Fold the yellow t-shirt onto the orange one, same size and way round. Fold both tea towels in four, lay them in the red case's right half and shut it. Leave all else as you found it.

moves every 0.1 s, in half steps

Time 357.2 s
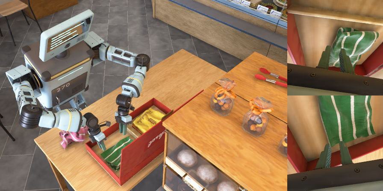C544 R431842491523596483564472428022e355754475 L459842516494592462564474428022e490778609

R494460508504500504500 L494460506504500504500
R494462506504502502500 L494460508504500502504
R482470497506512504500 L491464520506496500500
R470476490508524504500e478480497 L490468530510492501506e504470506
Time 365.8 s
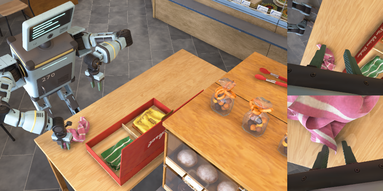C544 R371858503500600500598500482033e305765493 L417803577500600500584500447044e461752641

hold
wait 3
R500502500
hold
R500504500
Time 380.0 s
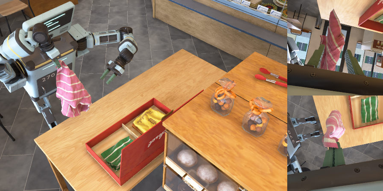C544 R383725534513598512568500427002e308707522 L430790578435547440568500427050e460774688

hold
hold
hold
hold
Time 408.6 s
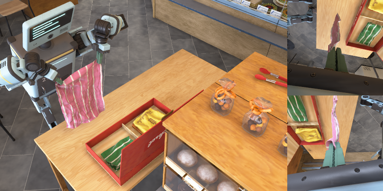C544 R383747528535588532420510559002e292726503 L428747570481597482568500426002e454728648

hold
hold
hold
hold
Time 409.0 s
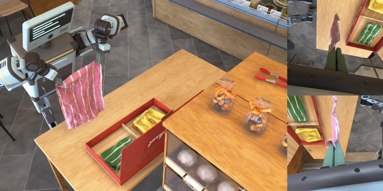C544 R383747528535588532420510559002e292726503 L428747570481597482568500426002e454728648

R487508509 L491510514
R477518523 L478518527
R470520530 L472522533
R468518530 L472522533
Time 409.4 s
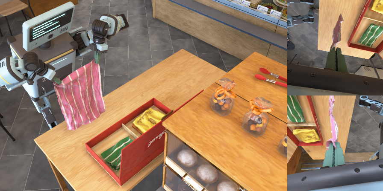C544 R378750533535588531420511559002e288728502 L423750575481597482568500427002e455730652

R470520530500500502500 L472522531
R472520531 L472522531
R472520531 L472522531e504504528
R470520530 L472522531
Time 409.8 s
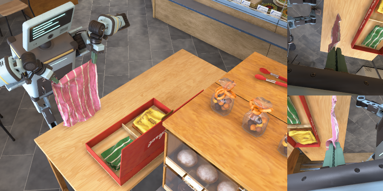C544 R372755540535588532420510560002e283729502 L417755581481597482568500427002e456731657

R470520530 L470522530
R475520527 L472522529500498502500
R477518525 L477520527
R481518521 L481520523
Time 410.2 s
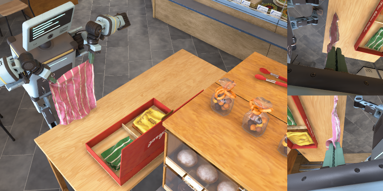C544 R367759546535588531420510559002e278730502 L412759587481596482569500427002e457733661

R483518517 L485518517
R487518513 L489518513
R492520506 L494520508
R498522500 L498522502
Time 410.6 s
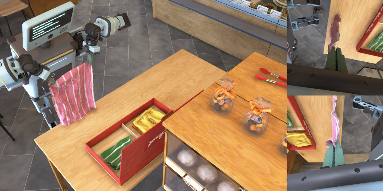C544 R365764548534588531420510559002e276732501 L410764589481596482569500427002e458734663

R504524494e498502498 L504524496e500504502
R509524490 L508524492
R511524487 L513522487
R515524483 L517524483
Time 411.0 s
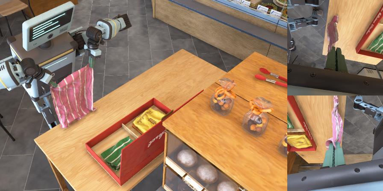C544 R366768546534588532420510559002e277733501 L411768588481596482569500427002e459736663

R519526477 L519526479
R521528475 L521528475
R522532473 L523532473
R524536471 L525534473
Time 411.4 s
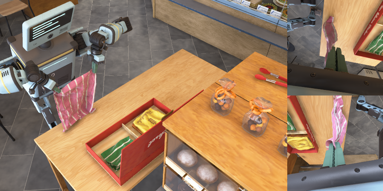C544 R371775540534588532420510559002e280736499 L416776582481596482569500427002e460739660

R526538469 L528538471
R526540469 L528540471
R526542469 L528540471e503512486
R526540469 L528540471
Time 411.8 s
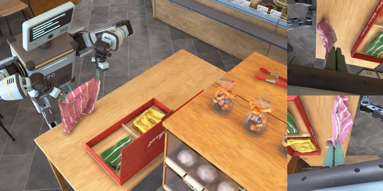C544 R377784534534588532420510559002e284740497 L422784575481596482568500427002e461743657

R526540469 L528538469
R526540467 L528540471
R526540467e520512495 L530540472
R528540469e520512495 L530540470
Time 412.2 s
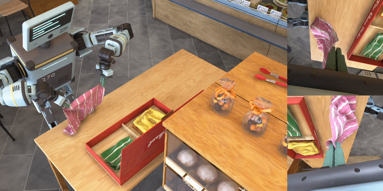C544 R383793528534588532420510559002e288744495 L428793569481596482568500427002e462747653

R526542469e524516495 L528540469
R526542467e524518495 L528542471
R526540467 L528542471
R526540469 L530538470
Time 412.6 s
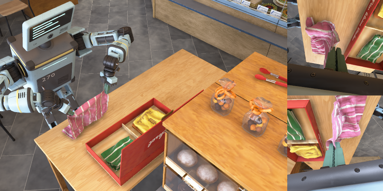C544 R389802521534588532420510559002e293748494 L434802563481597482568500427002e463752649

R526542467 L530540470
R526540467 L530540470
R526540467 L530540472
R524536471 L527538473
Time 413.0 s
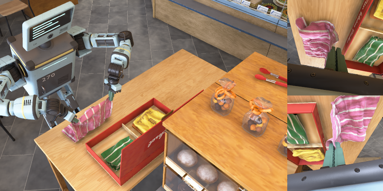C544 R395811515534588532420510559002e299753494 L440811556481596482568500427002e463757644

R515524481 L517524483
L506508494
L502498502
hold
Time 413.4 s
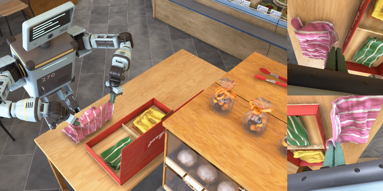C544 R396813513534588532420510559002e301755494 L442813554481596482568500427002e463758642

hold
hold
hold
R511494485500500502500 L513494489502500500500e495490486
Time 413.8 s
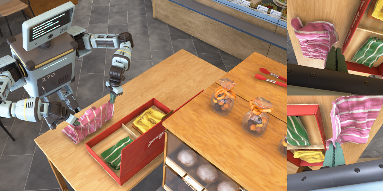C544 R397813513534588532420510559002e301755494 L442813554481597482568500427002e463758642

R524490471502500502500 L525492473502500502500
R530490464502500504500 L532490466502502502500
R528494463502500504500 L530494466504502502500
R528490463502500502500 L530490468504500502500
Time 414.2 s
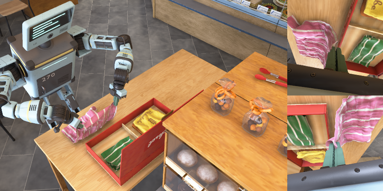C544 R403811506532588534419507559002e308756495 L448811547479597485568503426002e461758635

R528490463502500502500 L530490468502500502500
R528490465502500502500 L530490468502500502500
R528490465502500502500 L530492466504500502500
R528490463502500504500 L532492466504500502500
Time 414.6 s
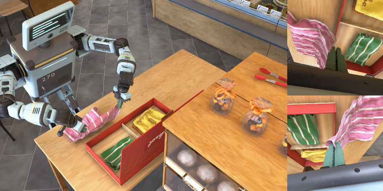C544 R409810499531588536419504558002e316757497 L454810540477596487567506426002e457759626

R528490463502500504500 L532490466
R530490464502500502500 L532490466502500502500
R528490467502500502500 L528492469504502502500
R515494479 L517494481
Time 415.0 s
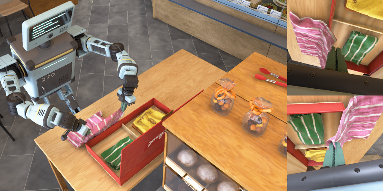C544 R415808492529588538419501558002e328759502 L460808533475596489566509426002e451760614

L506496492500500500500
hold
hold
R500498498 L502498502
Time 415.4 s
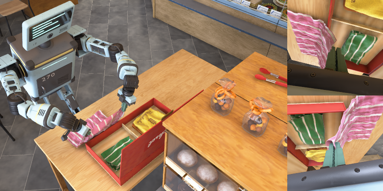C544 R415808492529588538419502558002e329759502 L460808533475596489567509426002e450760613

hold
hold
hold
R488506507498500498500 L485496513498500498500e518488529
R477514517496502496500 L471496524496498496500e531480552
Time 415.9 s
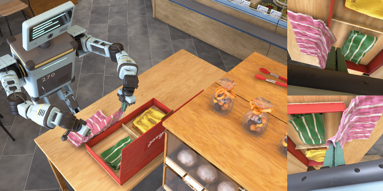C544 R415809492529588537419502558002e328759501 L459808534476596488567508426002e451759615

R471518520494502496500 L462494530494498494500
R471514520494502496500 L462492530492498496500
R471520522494502496500 L464500530494498496500
R473518521494502496500 L466500528494500496500
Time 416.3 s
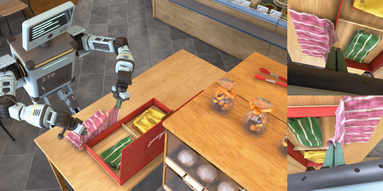C544 R409812497533588533420508559002e316759497 L451808539480597484568501427002e457757626

R475516519494502496500 L468502528494500496500
R475516519496502496500 L469506526494498496500
R477518517494502496500 L473510527494498496500
R479520517494502496500 L475514527494500496500e510494531
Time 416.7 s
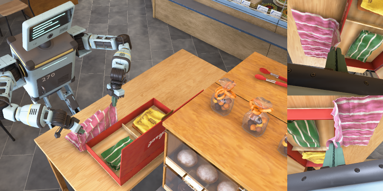C544 R404816501537588529421513559002e308759494 L445810545484597479569496427002e460757634

R479520517494504496500e468494494 L473516525494500496500
R477520517494504496500e468494494 L473516525494498496500
R477520519494502494500e468494496 L473520527496498496500
R477524521494502496500e470500496 L474524529496500496500
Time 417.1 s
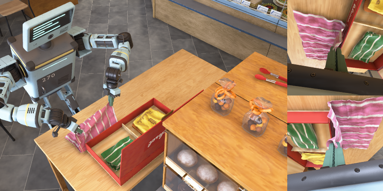C544 R400821505540588525422518560002e302759493 L439814550488596476569491428002e462757639

R477524519494502496500e472502496 L475524527494500496500
R475532521496502498500e474506497 L472534529496498498500
R475524521496502496500e476498499 L472528529494498496500
R475526521496502496500e478498499 L472528529494500496500
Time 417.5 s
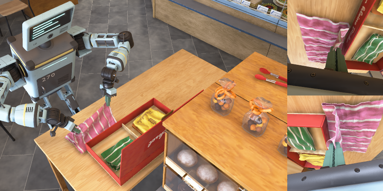C544 R395826509544587522424523560002e297759492 L434820555491596472569485429002e463757644

R475528521494502496500e478502499 L472532529496500496500
R477528521494502496500e480504499 L472530529496498496500
R477526519494502496500e484502499 L473528527496498496500
R475532521496502498500e480510497 L473534527496500498500
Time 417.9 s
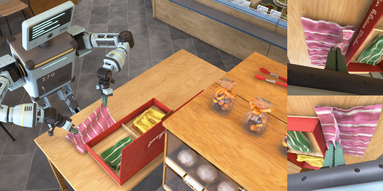C544 R391831513546587519425527560002e293760492 L429826560494595469569481430002e464760647

R477530521496502496500e486506499 L475536527494500496500
R481528519494502496500e488506499 L477534527494498496500
R481532517494504496500e490512499 L477536525494498496500
R479536519496504496500 L477542525496500496500
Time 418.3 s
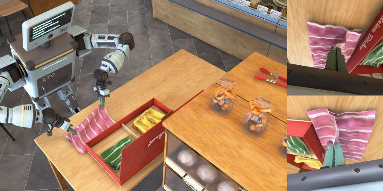C544 R386839518549586515427532560002e290762492 L423835565498594465569476431002e464764648

R481532519494502496500e486530499 L477538523494500496500
R481536519494502496500e482546499 L477540525496498496500
R481532517494502494500e476550501 L479538523494498496500
R483530515496502494500e476550503 L479536521494500496500
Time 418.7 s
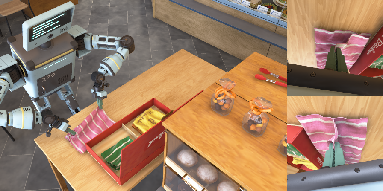C544 R382846521553584511429537559002e286770492 L418844570501592461568471433002e465770648

R485526515496502496500e478550505 L483532519496500496500
R487524513496502498500e480544505 L485528517496498498500
R487520511496502498500e482536505 L487524515496498498500
R489518511496502496500e484532505 L489524515
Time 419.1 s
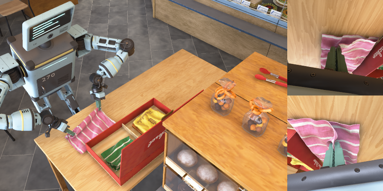C544 R380851524555583508430540559002e282779492 L415850573504591458568467434002e464775649

R489518511496502496500e484530505 L489524513498500498500
R489516509496502496500e486528507 L489522513496500496500
R489516509496502498500e486528507 L489522513
R489516511496502498500e486528507 L489520513496498498500
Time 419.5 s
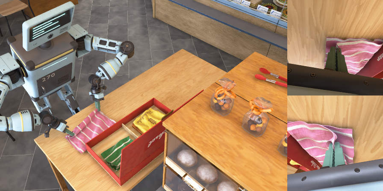C544 R378855526557582506432543559002e279786494 L413855575506590457567464435002e464780649

R492510506 L493512510
R496504502
L498500502
hold
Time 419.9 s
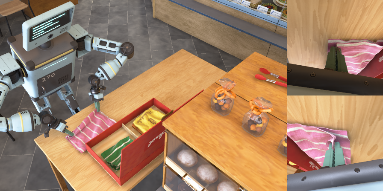C544 R377857527558582505432544559002e278788494 L412857576507589455567463436002e464782649

L500500502
R498498502 L500500506
R496498508 L497502510
R493500512500500498500e488516505 L495502514502502500500
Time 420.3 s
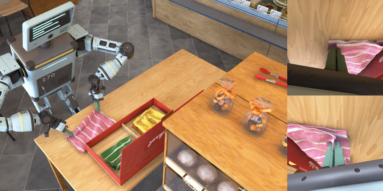C544 R376857528558582505432544559002e278788495 L412857577507589455567463436002e464782649

R493500512500500498510e486520507 L495502514502502500510
R492500508500502500507e488516507 L495500510500500500507
R496498504500500500513e490510505 L498500506500500500506
R498498500e492510504 L500500502
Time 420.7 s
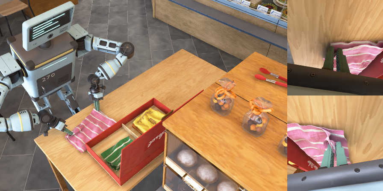C544 R375857530558581505433545559012e275792496 L411857579507590456566463435010e464782650

R498500498e492510504
R492498500e486508505 L498496504500498500500
R482494503498498500500e480504507 L493490512502496500500
R478492507496496500500e474502507 L491488520502494500500
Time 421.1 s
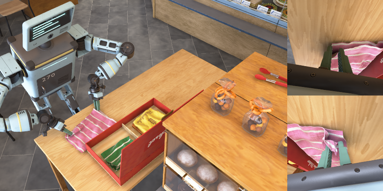C544 R373856529558581505432545558018e272793497 L411857580507590457567464436016e464782651

R475492509496494500500e474500507 L491488520502494498500
R477490509496494498500e474498507 L491488520502494498500
R476492507496496500500e474500507 L491488518504492500500
R480484505494490504500e484492501 L491482514504488502500
